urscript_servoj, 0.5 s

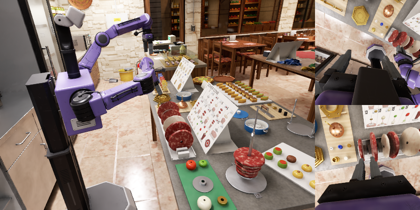R joints 99 -1 89 72 40 115 47, 550 72 220, 33 -14 -93, -24 -97 6, 19. L joints 146 11 8 44 32 -127 43, 577 318 457, 0 0 -100, 0 -100 0, 94. Torso joints 696. Base. Camera 85 -1065 693, 33 85 -42, 92 -39 -6
servoj([1.7358, -0.0222, 1.5550, 1.2507, 0.7005, 2.0077, 0.8163]) # right
rq_move(204) # right
servoj([2.5398, 0.1870, 0.1310, 0.7715, 0.5552, -2.2194, 0.7439]) # left
rq_move(0) # left
set_torso([0.696])
set_base([0.000, 0.000, 0.0000])

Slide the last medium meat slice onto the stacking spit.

servoj([1.6334, -0.0798, 1.5676, 1.1567, 0.6738, 1.8988, 0.8817]) # right
servoj([2.5414, 0.1884, 0.1307, 0.7739, 0.5546, -2.2183, 0.7427]) # left
set_base([0.000, 0.000, -0.0001])
